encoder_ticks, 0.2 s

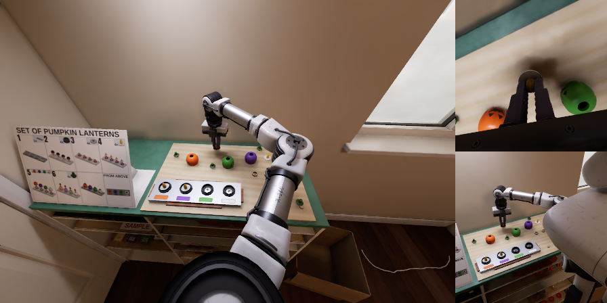R joints 41 94 -88 80 -87 93 -121, 836 -7 956, 1 -1 -100, -33 -94 1, 11. Torso joints 652. Base. Camera 253 -8 1449, 73 -7 -68, -9 -100 0
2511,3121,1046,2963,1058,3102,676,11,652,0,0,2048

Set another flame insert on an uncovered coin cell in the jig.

2555,3137,1064,3064,1081,3116,736,6,652,0,0,2048
